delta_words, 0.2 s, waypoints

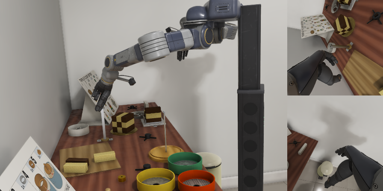R 216 169 1927, -13 99 -1, 7 2 100, 96, tips 15 -12 123, 21 106 124, 4 106 125, -13 107 122, -28 104 102. L -228 319 1343, -48 85 -23, 11 -20 -97, 38, tips 15 -20 124, 24 -73 125, 7 -73 125, -10 -40 66, -22 -39 60. Base. Camera 515, -1 20 98, 100 7 0

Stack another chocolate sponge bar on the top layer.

R right 0t500500500 L left 20 down 21 near 45 tipaway 0 open 1t500500500i500500500m500500500r500500500l501500499 B499500500
